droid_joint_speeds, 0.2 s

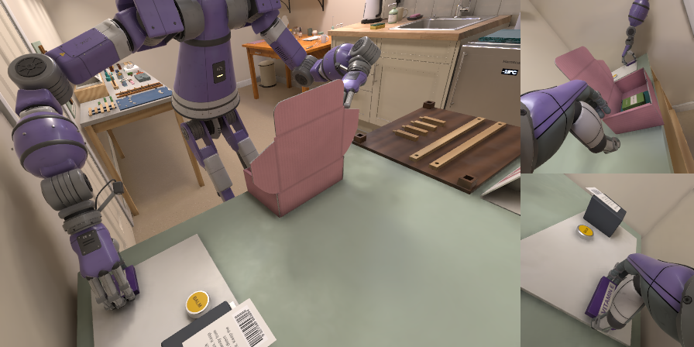R joints 36 80 -49 76 84 -17 5, 422 -558 804, 0 0 -100, 99 -16 0, 69, tips 16 6 124, 21 90 125, 4 91 125, -13 91 121. L joints 38 28 -6 101 80 -83 -56, 460 137 922, 9 -33 -94, -25 91 -34, 46, tips 15 -16 124, 21 -77 125, 4 -77 125, -13 -78 121. Torso joints 470. Base. Camera 906 -501 1261, -68 48 -56, 64 75 -14

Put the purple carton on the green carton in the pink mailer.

[-0.01, 0.11, 0.01, 0.11, -0.03, -0.02, 0.10, 0.43, 0.000, 0.000, 0.000, 0.000, 0.000, 0.000, 0.000, 0.000, 0.000, 0.000, 0.000, 0.000, 0.00, 0.00, 0.00, 0.00, 0.00, 0.00, 0.00, 0.52, 0.000, 0.000, 0.000, 0.000, 0.000, 0.000, 0.000, 0.000, 0.000, 0.000, 0.000, 0.000, 0.000, 0.000, 0.000, 0.00]
